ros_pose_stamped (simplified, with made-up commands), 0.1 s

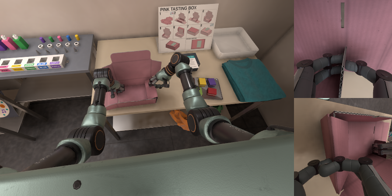R 569 -100 71, -1 55 -83, -1 83 55, 4, tips 0 -28 129, 12 -22 98, -12 7 149. L 604 120 14, 22 -12 -97, 4 99 -11, 0, tips 0 10 129, 12 -5 130, -12 -5 132. Base. Camera 120 -8 747, 49 -6 -87, -13 -99 0
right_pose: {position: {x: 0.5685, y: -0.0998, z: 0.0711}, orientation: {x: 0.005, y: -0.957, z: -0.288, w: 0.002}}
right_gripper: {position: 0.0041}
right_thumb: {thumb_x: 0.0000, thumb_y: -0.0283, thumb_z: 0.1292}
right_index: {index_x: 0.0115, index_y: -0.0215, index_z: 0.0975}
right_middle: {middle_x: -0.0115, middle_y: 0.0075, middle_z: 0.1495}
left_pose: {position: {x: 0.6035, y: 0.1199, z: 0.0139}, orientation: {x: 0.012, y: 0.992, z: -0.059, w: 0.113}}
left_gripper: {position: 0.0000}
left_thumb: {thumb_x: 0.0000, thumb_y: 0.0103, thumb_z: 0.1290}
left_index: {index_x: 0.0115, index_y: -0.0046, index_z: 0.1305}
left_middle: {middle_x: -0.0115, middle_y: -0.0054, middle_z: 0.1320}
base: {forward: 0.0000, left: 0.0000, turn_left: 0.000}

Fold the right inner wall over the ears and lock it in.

right_pose: {position: {x: 0.5662, y: -0.1014, z: 0.0783}, orientation: {x: 0.002, y: -0.933, z: -0.359, w: 0.001}}
right_gripper: {position: 0.0000}
right_thumb: {thumb_x: 0.0000, thumb_y: -0.0261, thumb_z: 0.1291}
right_index: {index_x: 0.0115, index_y: -0.0215, index_z: 0.0983}
right_middle: {middle_x: -0.0115, middle_y: 0.0031, middle_z: 0.1481}
left_pose: {position: {x: 0.6025, y: 0.1196, z: 0.0113}, orientation: {x: 0.011, y: 0.992, z: -0.060, w: 0.112}}
left_thumb: {thumb_x: 0.0000, thumb_y: 0.0007, thumb_z: 0.1229}
left_index: {index_x: 0.0115, index_y: 0.0029, index_z: 0.1262}
left_middle: {middle_x: -0.0115, middle_y: 0.0023, middle_z: 0.1278}
base: {forward: 0.0000, left: 0.0001, turn_left: 0.001}
